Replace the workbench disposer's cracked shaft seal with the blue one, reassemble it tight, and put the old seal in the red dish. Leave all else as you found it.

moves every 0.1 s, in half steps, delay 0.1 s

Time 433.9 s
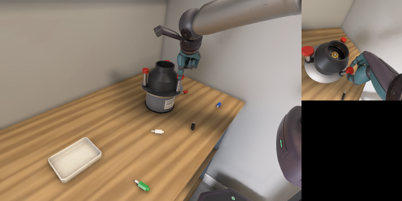C536 R535572397500600501543500590011t514529624i516565625m506545563r490542556l478542551e568486300

R502498501498634501500t505516495i502485496r499501500
R502498501498630501500
R502498501498596499500
R504498501496552499500
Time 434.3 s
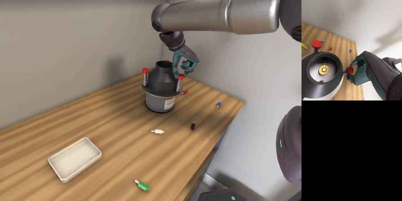C536 R535572397500600502595500530011t515530624i516566625m506545563r490543556l478542551e553501310

R504498499496518501500
hold
hold
hold
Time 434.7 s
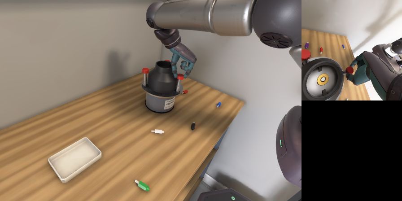C536 R535572397500600501600500508011t516529624i516566625m506545563r489543556l478542551e551504316

hold
R504498501
R505498503
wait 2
R504498501500494500500t502514496i501487496
R504498501500484500500t501506499i501494499
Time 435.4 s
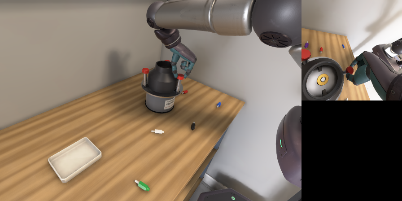C536 R535572397500600500600500508011t516529624i516565625m506545563r489543556l478542551e551504316

R504498501500450500500t500499500i500501500
R504498501500414500500t500497500i501503500
R502498501500388500500t500496500i501505500e554446422
R504498499500380500500
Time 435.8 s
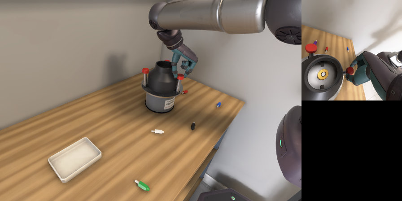C536 R535572397500600500594500534014t517527624i515567625m506545563r489543556l478542551e554500311

R502498499502378499500t500498500i500503500
R502498499502378499500t499498500m500499505r500500503l500499501
R502500499502376499500t499498500m500498507r500500504l501498505
R504500499500378500500i499500500m500499508r500499504l501499504
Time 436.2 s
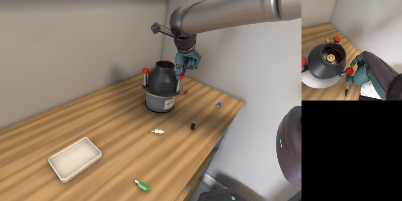C536 R535572397500600500546500589019t516524624i516571625m506545563r489543556l478541551e567487301

R504502499500382500500t499499500m500500506r500498506l501498504
R504502499501386502500m500500505r501497504l501499504
R502498499501406502500m500500502l501499504
R502496499501430502500m500500502r500499503l500500503e581454591
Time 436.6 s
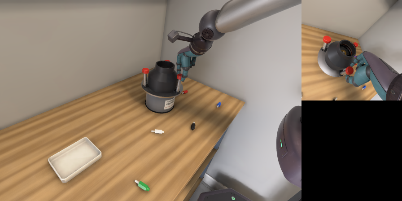C536 R536573397501600499474501597020t515523624i515571625m506543572r490541563l479539557e586469312

R502496499501448502500
R502498499501454502500e552480567
R502496501501456502500
R502496501501456502500e550488566
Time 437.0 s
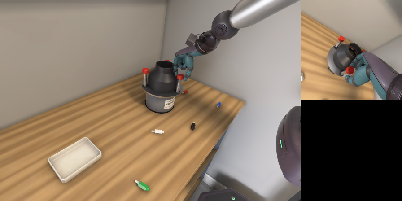C536 R535573397500600500439500580020t515523624i515571625m507543574r490540566l478539559e599462328

R502496499500456500500
R502498499500456500500
R502498499500456500500e539500556
R504498501499456502500
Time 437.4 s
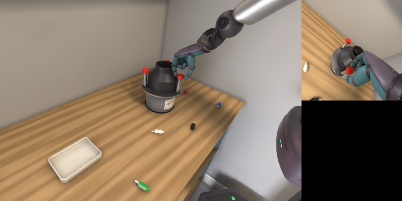C536 R535573397501600500420500560020t515523624i515571625m507543574r490540566l478539559e607461339

R502498499499456502500e524504543
R502498499500440500500
R502498499500416500500
R502498501500396500500
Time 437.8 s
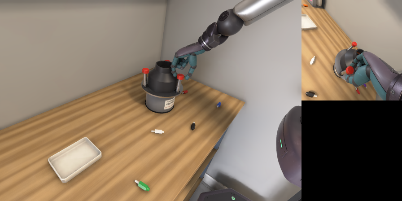C536 R535572397500600500406500535020t515523624i515571625m507543574r490540566l478539559e612462348

R502498501501384502500
R502498499501380502500
R504500499498378501500
R504500501500378500500
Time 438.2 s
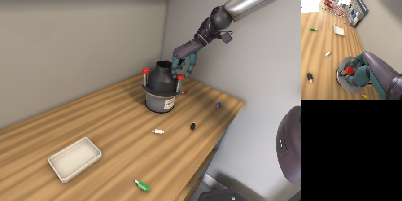C536 R535572397500600501405500469020t515523624i515571625m507543574r490540566l478539559e613467363

R504502501499378498500e452558577
R504500501499400498500
R504500499499442498500
R504500499
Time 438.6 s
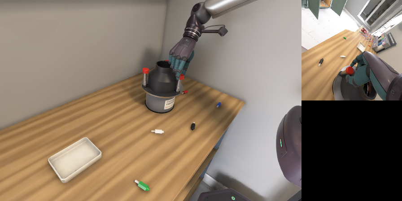C536 R535572397499600500450500413020t515523624i515571625m507543574r490540566l478539559e606476376

R503500497500496500500
hold
hold
Rt500512500i501488500
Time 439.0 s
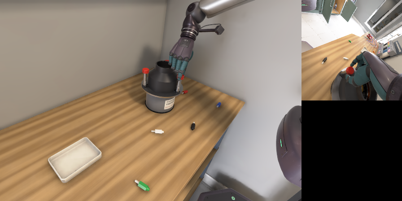C536 R536572397500600500459500409020t515523624i515571625m507543574r490540566l478539559e605477378

R500498500500502500500t500504499i500496499
Rt500503500i500496500
R500498500500506500500t500503499i500495499
R501500498500514500500t500510498i501488498m500500498r500501498l501500498
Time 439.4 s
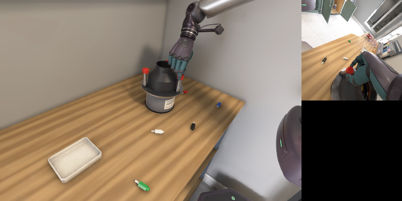C536 R535572397500600500458500409013t515527624i515567626m507543574r490540566l478539559e605477378

R501500498500528500500t501516496i502482495m500500497r500500497
R501500498500564500500t502518495i503482494m500500497l501501497
R502498499500600500500m500500497r500500497
R502498499500624500500m500500497r500500497l501501497
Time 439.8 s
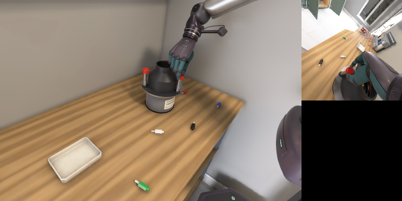C536 R535572397500600500436500423011t515528624i516564625m507543571r490540563l479539557e607475375

R502498499500630500500t502519495m500500497
R502500499500632500500t503519495m500500497r500500497l500500498
R504500499502628501500m500500497l500500498
R504498499502606501500
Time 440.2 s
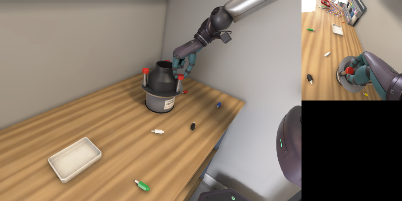C536 R535572397500600499400500492011t514528624i516564625m507544568r490540560l479540554e613465361

R501500498502580501500t504518495m500500497r500501498l500501498
R501500498500562500500
R501500498500556500500
R501500498500554500500m500501498r500501498l500501499
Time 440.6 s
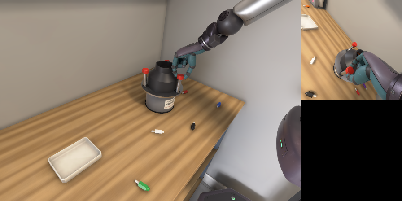C536 R535572397500600500409500542010t515529624i516565625m507544564r490541558l478541552e612461348

R501500498500550500500
R501500498502546499500e455502437
R501500498502544499500r499502499
R499500498502544499500
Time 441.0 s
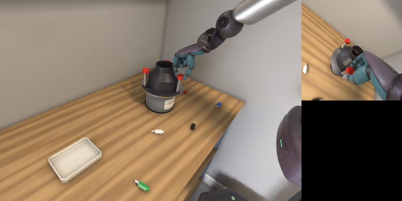C536 R535572397499600500427500568011t515529624i516565625m507545563r490542556l478542551e605461337

R499500498499544498500e447516431
R499500498499548498500
R502500499499564498500e430536413
R502500499501580498500
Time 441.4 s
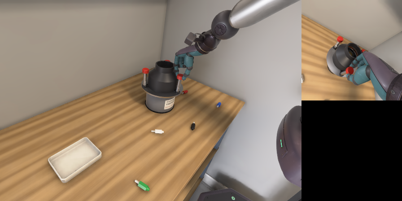C536 R535573397499600499449501586011t514529624i516565625m507545563r489543556l478542551e597463325

R500498500501596498500
R500498500504612499500
R500498500502624499500
R499498498502630499500e386612459
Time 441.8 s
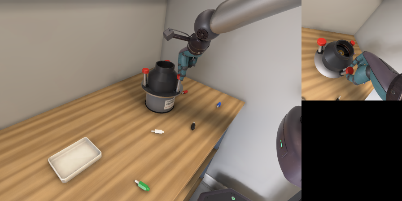C536 R535573397499600499498501600011t515529624i516565625m507545563r489543556l478542551e580475306

R500498500499632498500
R500498500499634498500
R500500500498634499500t505518495
R500500500498634499500
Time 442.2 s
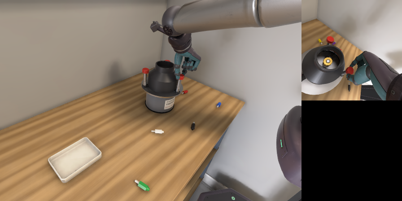C536 R535573397499600501578500562011t514529624i516565625m507545563r489543556l478542551e561493303

R502500499498612499500
R502498499498568499500
R502498499
hold
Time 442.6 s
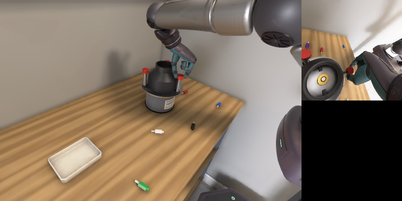C536 R535573397500600501600500507010t515529624i516565625m507545563r489543556l478542551e551504316

hold
R502500499498494501500t503514496i501486496
R502498501500484500500t501505499i500494499
R502498501500448500500t500499500i500501500
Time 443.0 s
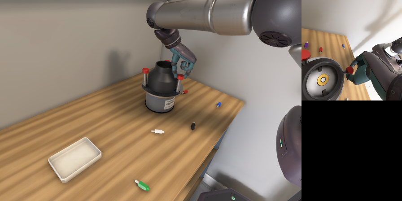C536 R535573397500600500600500508011t516529624i515565626m507545563r489543556l478542551e551504316

R502498499500412500500t500497500i501503500
R502498499500388500500t499495500i501504500
R504498499500380500500t499493500i500505500m500499505r500499502l500500502
R504500499501378498500t500495500m500499506r500498506l501498505
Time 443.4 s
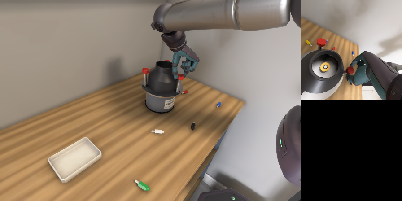C536 R535572397499600500582501557016t516525625i516569626m507544563r489543556l478542551e557497307

R504500499501378498500t500498500i500501500m500500506r500498504l500499503
R502500499502376499500m499500506r500499507l501498505
R502500499500378500500m499500506r500499505l501499504
R504500499500380500500r500499505l501499503
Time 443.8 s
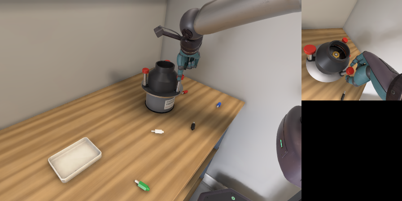C536 R535573397500600500520500598020t515522625i516572626m506544571r490541562l478540556e572482302

R504502499500386500500m500500502r500500502l500500502
R504498499501406502500l500500501
R502496501501430502500i499500500e578456585
R502496499501446502500
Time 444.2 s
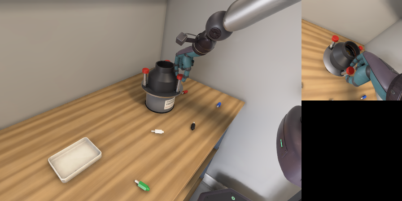C536 R535573397500600499457501590020t515522625i516572626m506543574r490540566l478539559e590466318

R502498499501454502500
R504498501501456502500e553482569
R504498501500456500500m500500501
R502498501500456500500
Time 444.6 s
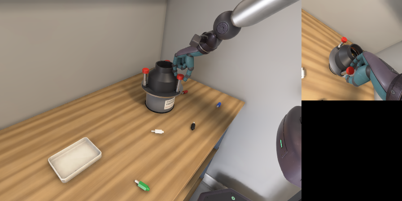C536 R535573397500600500432500574020t515522625i515571626m506543574r490540566l478539559e601462331

R502498501500456500500e545496563
R502496501501458502500
R501496498501456502500e531502548
R501498498500456500500
